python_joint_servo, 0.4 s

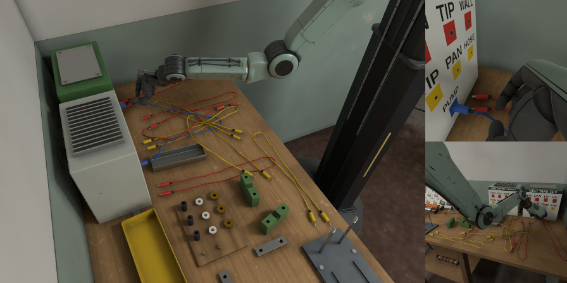R joints 4 27 67 -33 -61 94, 794 -136 59, 50 9 -86, 18 -98 0, 8, tips 20 36 128, 24 74 131, 8 53 82, -14 49 73. Torso joints 730. Base. Camera 647 813 827, -10 -66 -74, -99 15 -1
arm.servo_j([0.069, 0.472, 1.174, -0.583, -1.061, 1.637])
arm.gripper.move(0.008)
arm.move_thumb(0.020, 0.036, 0.128)
arm.move_index(0.024, 0.074, 0.131)
arm.move_middle(0.008, 0.053, 0.082)
arm.move_ring(-0.014, 0.049, 0.073)
torso.move(0.730)
base.move(0.000, 0.000, 0.000)

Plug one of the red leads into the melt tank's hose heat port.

arm.servo_j([-0.029, 0.332, 1.370, -0.668, -1.224, 1.780])
arm.gripper.move(0.009)
arm.move_thumb(0.023, 0.035, 0.129)
arm.move_index(0.023, 0.077, 0.130)
arm.move_middle(0.008, 0.052, 0.088)
arm.move_ring(-0.014, 0.049, 0.079)
base.move(0.000, 0.000, 0.001)
